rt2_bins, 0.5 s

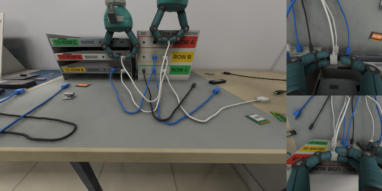R 562 -83 144, 6 2 -100, -10 100 1, 9, tips 0 -14 130, 12 10 130, -12 13 132. L 566 75 92, 8 -3 -100, 2 100 -2, 24, tips 0 21 130, 12 -20 130, -12 -20 131. Base. Head 0 29. Camera 184 0 143, 88 0 -48, 0 -100 0

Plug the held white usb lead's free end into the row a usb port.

0 122 129 128 128 128 128 255 128 114 137 128 141 133 128 141 134 122 128 128 128 128 128 206 128 128 128 128 128 128 128 128 128 128 128 128 128 128
